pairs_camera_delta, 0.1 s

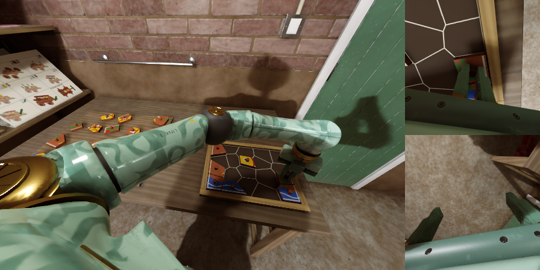R 469 258 143, 0 74 67, -48 -59 65, 110. L 316 152 506, 1 74 67, 82 38 -43, 12. Base. Head 37 42. Camera 1287, 0 -74 -67

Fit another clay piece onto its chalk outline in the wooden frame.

R: position x=+0 y=+0 z=+0 | L: position x=+0 y=+0 z=+1 grip=+19 | base forward=+0 left=+0 turn_left=+0.0
